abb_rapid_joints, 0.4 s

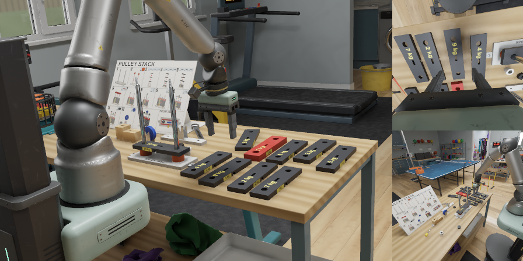R joints -17 23 -28 121 20 36 -23, 475 -54 906, 7 0 -100, 4 100 0, 68. Torso joints 498. Base. Camera -554 -801 1294, 74 61 -28, 61 -79 -9
MoveAbsJ [-17.2,23.4,-28.4,121.1,19.6,35.6,-22.5], vmax, fine, tool0;
g_MoveTo 68.0;
Set_torso [498.1];
Set_base [0.0,0.0,0.0];

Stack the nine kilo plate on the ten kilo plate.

MoveAbsJ [-11.2,29.8,-22.7,122.6,25.2,27.8,-31.0], vmax, fine, tool0;
